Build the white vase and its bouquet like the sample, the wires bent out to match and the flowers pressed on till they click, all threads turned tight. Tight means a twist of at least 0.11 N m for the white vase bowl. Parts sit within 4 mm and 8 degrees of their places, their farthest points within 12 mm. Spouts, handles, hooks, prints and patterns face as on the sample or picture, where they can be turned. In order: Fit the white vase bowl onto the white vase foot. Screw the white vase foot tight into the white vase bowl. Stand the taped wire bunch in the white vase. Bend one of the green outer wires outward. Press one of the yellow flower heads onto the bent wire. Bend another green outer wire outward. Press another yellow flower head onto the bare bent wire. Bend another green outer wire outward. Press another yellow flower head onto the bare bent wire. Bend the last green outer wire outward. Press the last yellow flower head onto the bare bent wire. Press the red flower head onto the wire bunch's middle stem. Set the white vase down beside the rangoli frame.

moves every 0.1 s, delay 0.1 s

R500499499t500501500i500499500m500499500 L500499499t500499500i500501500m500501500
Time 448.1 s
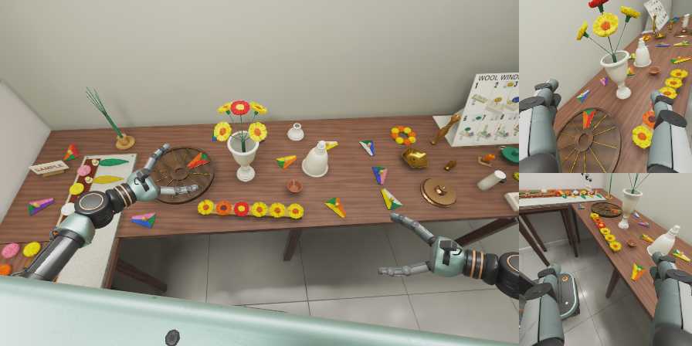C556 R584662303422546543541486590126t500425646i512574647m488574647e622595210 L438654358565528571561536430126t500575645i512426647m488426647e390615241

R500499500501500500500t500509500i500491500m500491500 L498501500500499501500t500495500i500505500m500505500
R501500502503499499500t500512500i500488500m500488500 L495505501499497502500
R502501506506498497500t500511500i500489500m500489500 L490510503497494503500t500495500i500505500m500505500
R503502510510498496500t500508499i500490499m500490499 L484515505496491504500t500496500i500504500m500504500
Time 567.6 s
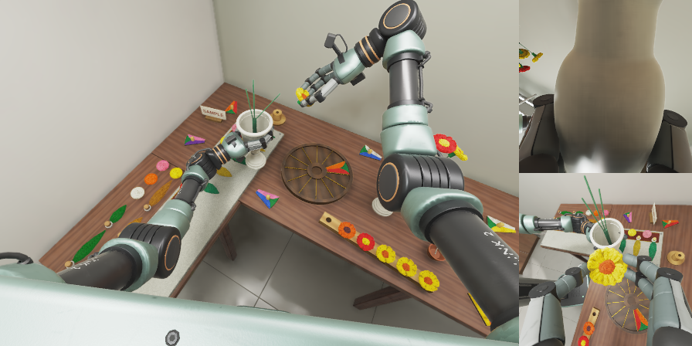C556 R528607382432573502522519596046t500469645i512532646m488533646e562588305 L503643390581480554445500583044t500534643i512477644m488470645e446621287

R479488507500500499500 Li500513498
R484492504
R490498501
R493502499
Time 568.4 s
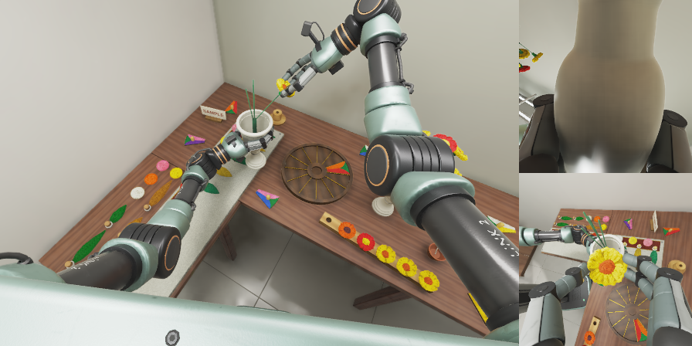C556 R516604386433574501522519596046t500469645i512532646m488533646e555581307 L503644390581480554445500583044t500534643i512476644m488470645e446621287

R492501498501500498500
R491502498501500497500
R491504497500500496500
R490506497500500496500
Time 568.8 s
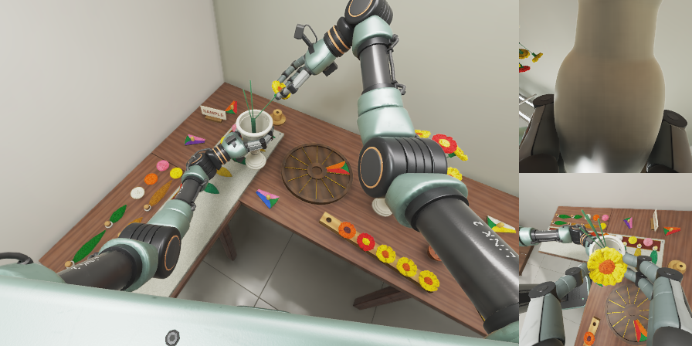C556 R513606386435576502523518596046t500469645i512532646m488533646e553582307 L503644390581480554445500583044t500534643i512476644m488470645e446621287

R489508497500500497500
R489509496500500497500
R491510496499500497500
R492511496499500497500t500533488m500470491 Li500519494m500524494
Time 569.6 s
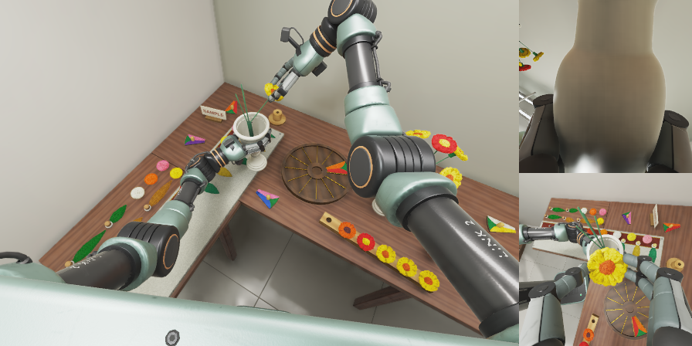C556 R509607386441581502524515596046t500470644i512532646m488533646e548581307 L502646389581478554445502583044t500536643i512478643m488471644e445621287

R507500496499500504500
R509496497499500505500
R509494497499500504500
R508492498
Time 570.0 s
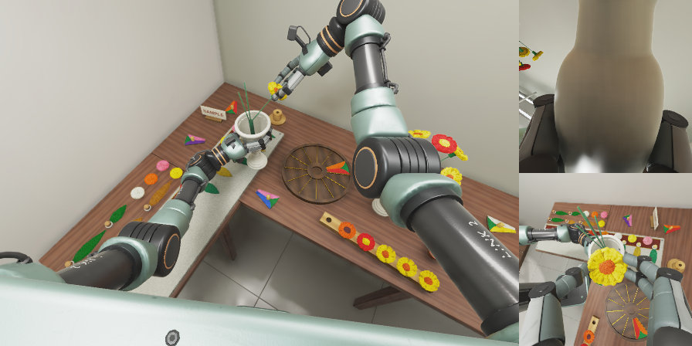C556 R512606386437578502523517596046t500470644i512532646m488533646e551582307 L503644390581478554445501583043t500535643i512479643m488472644e446621287

R506492498500500501500
R504494498
R502497498
R501497498 L500498498500500501500
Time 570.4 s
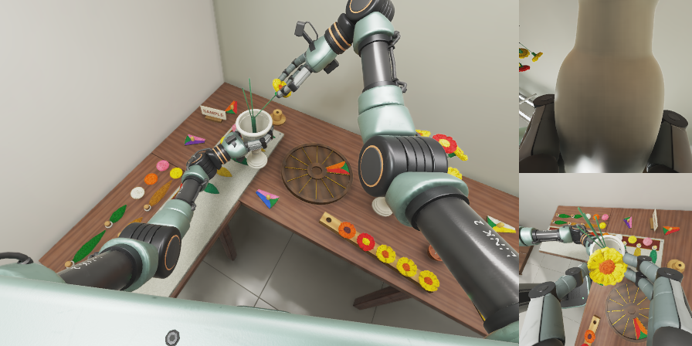C556 R514604385435576501523518596046t500470644i512532646m488533646e553581307 L503643390581479554445500583043t500535643i512478643m488471645e446621287

R501498498
R501498498500500500500
hold
L500499499
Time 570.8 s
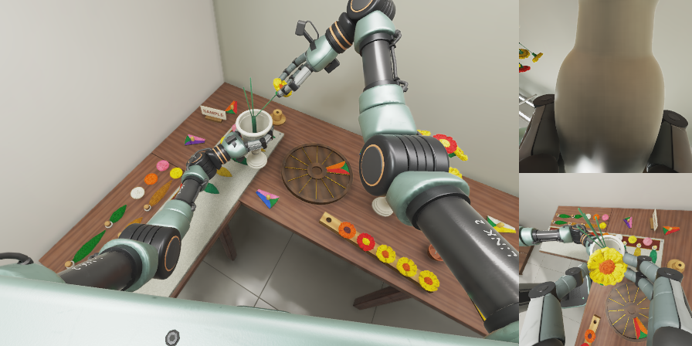C556 R514603385435576501523518596046t500470644i512532646m488533646e553581308 L503643390582480554445500583043t500535643i512478643m488471645e446621286

R501499497500502500500 L501499500500499500500
R503499497500506500500 L502498502500498500500
R506500496500510499500 L505497504499496501500
R508500495500514499500 L508497507499495502500
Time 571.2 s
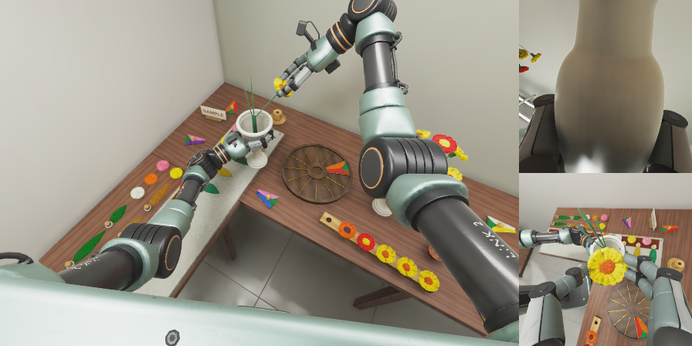C556 R515603385435576504527518595046t500470644i512532646m488533646e553583307 L504644391581480555444500583043t500535643i512478643m488471645e447621287

R508500494500517499500 L510498508499494502500
R508500495500519500500 L510498509499493501500
R507500496499519500500 L509498509499493501500
R506500497499518499500 L509498509499493501500
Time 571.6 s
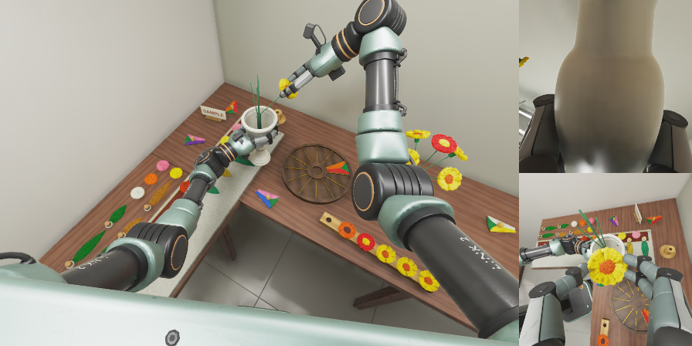C556 R518604384438576519548518586046t500470644i512532646m488533646e552593301 L507643395576482562437500577043t500535643i512478643m488471645e450621287

R505499497499517499500 L509498509499493502500
R504499498499516499500 L508498508499494502500
R502500498499512499500 L506497506499496501500
R501500498499508499500 L504498503499497501500
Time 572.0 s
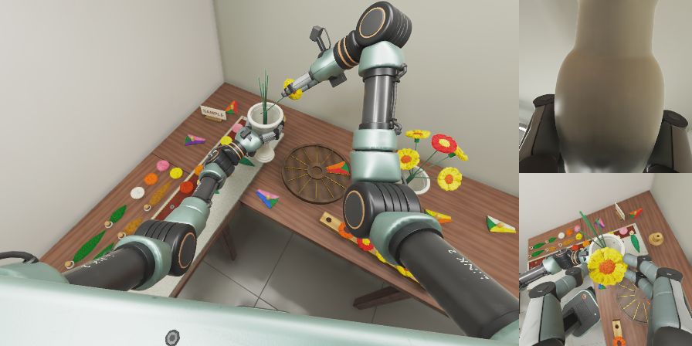C556 R521604384445577532569519570046t500470644i512532646m488533646e549600297 L511643400570484570430500571043t500535643i512478643m488471645e454619288

L502499501
R500498499
Lm500525493
hold
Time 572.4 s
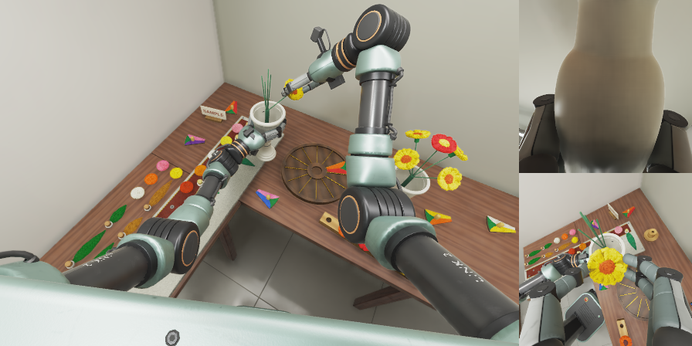C556 R521604384448578535574519565046t500470644i512532646m488533646e548601296 L512643401568484572428500569043t500535643i512478643m488471645e455619288

Rt500526491i500478494m500478494
Rt500509498i500492499m500492499
Rt500499500i500501500m500501500
Rt500498500i500502500m500502500
Rt500497500i500503500m500503500
Rt500497500i500504500m500504500
Rt500494500i500505500m500505500
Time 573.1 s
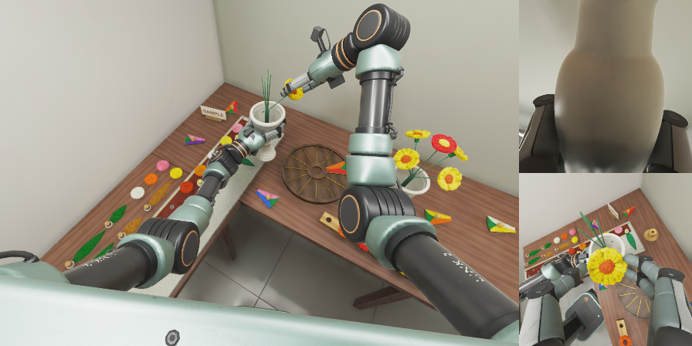C556 R521604384448578535574519565052t500466645i512535646m488535647e548601296 L512644401568485571428500569043t500535643i512478643m488471645e455619288

Rt500495501i500503500m500503500
hold
hold
Rt500499500
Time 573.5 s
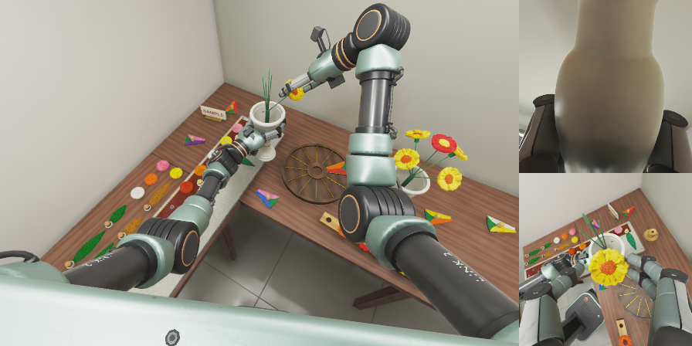C556 R521604384448578535574519565061t500460645i512539646m488539647e548601296 L512644401568485571428500569043t500535643i512478643m488471645e455619288

hold
R500498498
R502496497
R504492496
R508486494
R511481492
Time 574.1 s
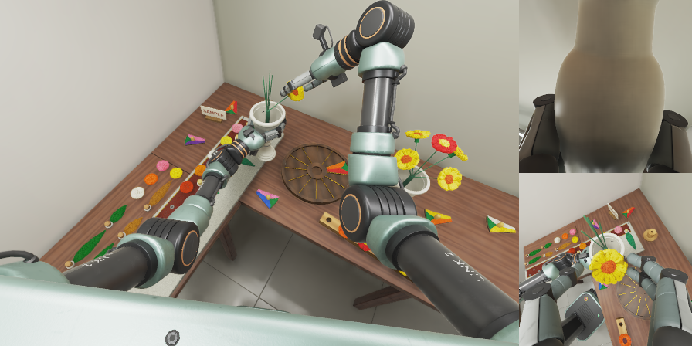C556 R522602384448578535574519565062t500460645i512539646m488539647e548600296 L512644401568485571428500569043t500535643i512478643m488471645e455619288

R513478492
R512480492
R509484493 L500498498500500500500
R506489495
